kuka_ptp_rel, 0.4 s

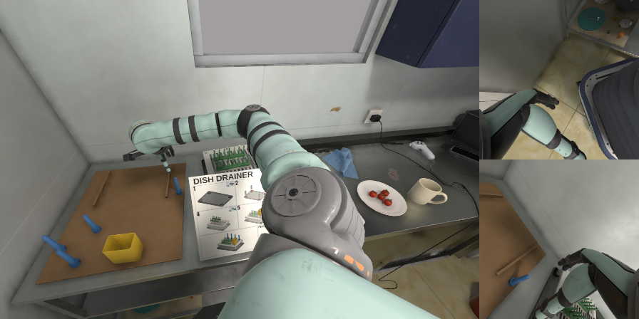R joints 60 65 -63 92 80 -107 120, 528 -388 1028, -12 -10 -99, 68 -73 -1, 78, tips 12 -6 105, 18 85 106, 3 84 105. L joints -10 12 -7 45 43 -44 21, 87 275 537, -56 -40 -73, -67 -29 68, 81, tips 13 10 103, 18 -89 104, 3 -90 105. Torso joints 358. Base. Head -59 40. Camera 51 -74 1497, 38 -65 -66, -86 -52 3

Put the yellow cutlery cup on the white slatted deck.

R: PTP_REL {A1 7.50, A2 -13.45, A3 -5.01, A4 -3.92, A5 9.74, A6 -16.75, A7 15.93}
R: GRIP(77.4)
L: PTP_REL {A1 -0.08, A2 0.01, A3 0.00, A4 0.13, A5 -0.02, A6 -0.03, A7 0.03}
